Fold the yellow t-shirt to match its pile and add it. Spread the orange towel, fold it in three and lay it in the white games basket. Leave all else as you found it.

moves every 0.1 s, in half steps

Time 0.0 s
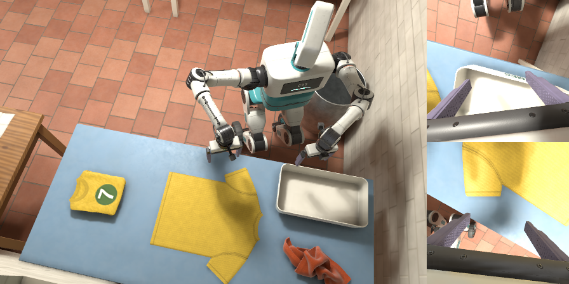C566 R516850387500600500402500479128e486787456 L620845382500600500598500522128e668795437

hold
B500500498
B500500493
B501500486
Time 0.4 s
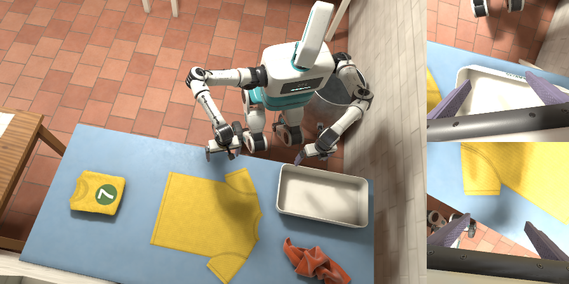C566 R515850389500600500402500480128e485787457 L618845382500600500598500520128e668795436

B502500479
R498500500 B502500473
L498500500 B502500466
B503500460
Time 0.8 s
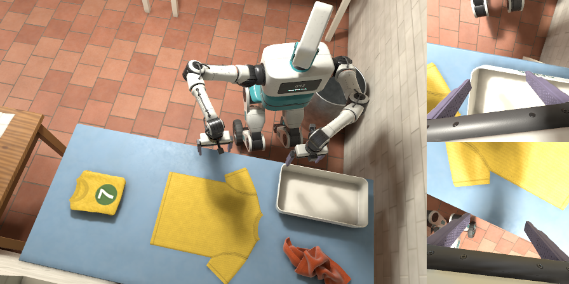C566 R504850397500600500401500489128e481787466 L606845380500600500599500511128e662795431

B503500454
B504500448
R500500502 B504500443
L498500500 B504500438
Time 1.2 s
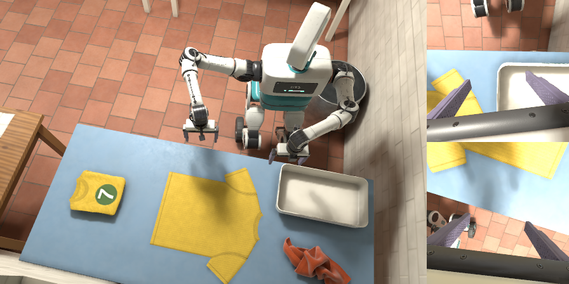C566 R487850413500600500400500506128e476787485 L585845380500600500600500495128e649795421

R500500502 B505499434
B505499430
B505500426
R500500502 B505500423
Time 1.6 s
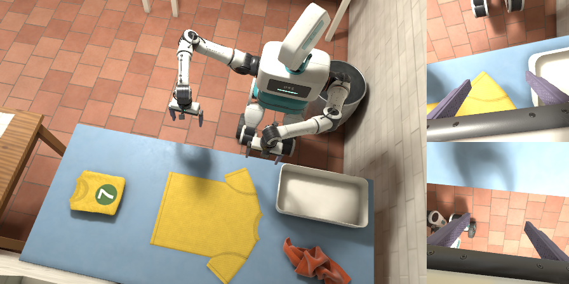C566 R471850436500600500403500525128e474788511 L561845384500600500597500476128e629795412

B506500421
B506499419
B506499418
B505499417
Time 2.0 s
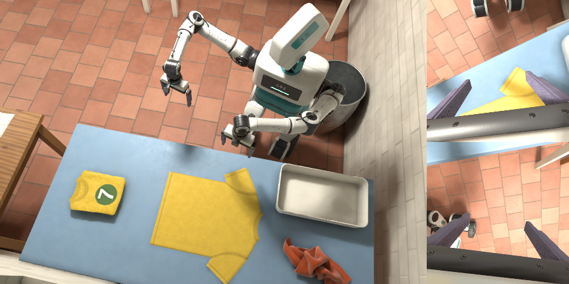C566 R457850473500600500414500551128e479788540 L529845399500600500586500450128e605795406

R500500500 B505500417
L500500502 B506500418
B506500419
B506500420
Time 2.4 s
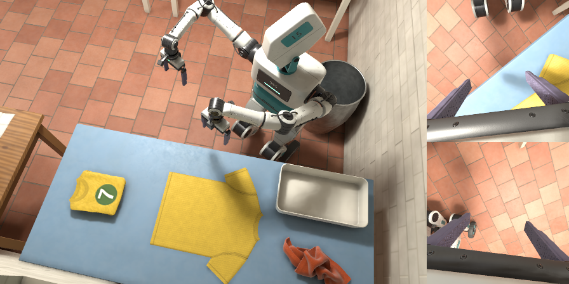C566 R453850509500600500429500571128e492788569 L504845419500600500571500430128e579795407

B505499422
B505499425
B505500428
L500500498 B505500432
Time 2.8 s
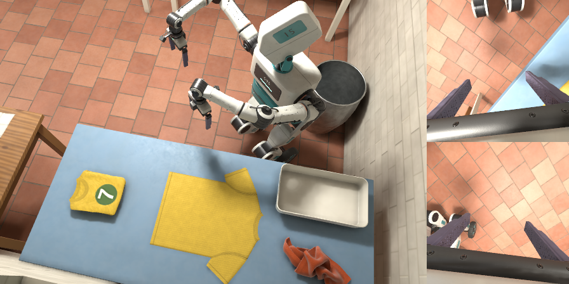C566 R457850541500600500447500585128e509788591 L486845442500600500553500415128e557795414

B504500436
B504500441
B504500446
R500500498 B504500451
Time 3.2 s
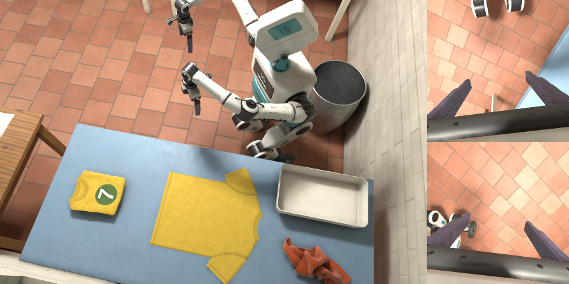C566 R465850565500600500463500593128e526788605 L477845462500600500537500407128e540795422

R498500498 B503500457
B502499463
L500500498 B502499470
B502500476
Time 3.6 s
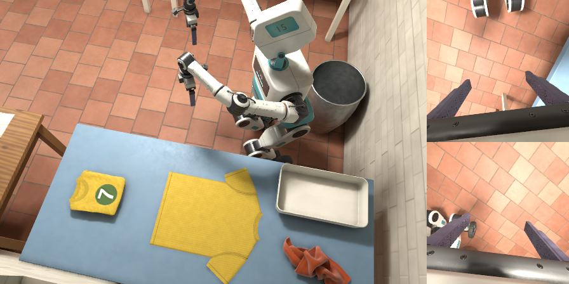C566 R472850578500600500472500596128e538788613 L473845474500600500528500404128e531795429

B501500483
R498500498 L500500498 B501500490
hold
R500500498 B507500499
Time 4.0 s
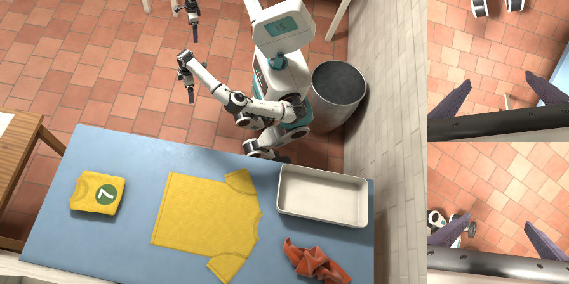C566 R474850582500600500476500597128e541787615 L472845478500600500525500403128e528795431

B517500500
B528500500
B539500500
R498500500 B548500500
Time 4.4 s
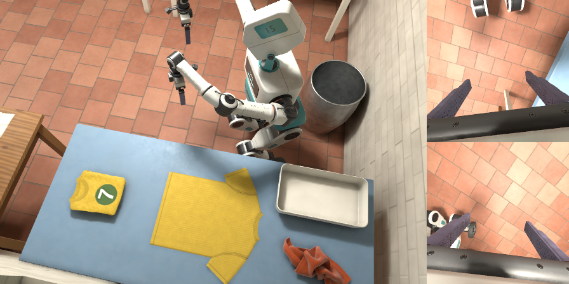C566 R461850578500600500476500597128e531787612 L458845475500600500525500403128e517795428

B555500500
B560500500
B564500499
L500500500 B565500499
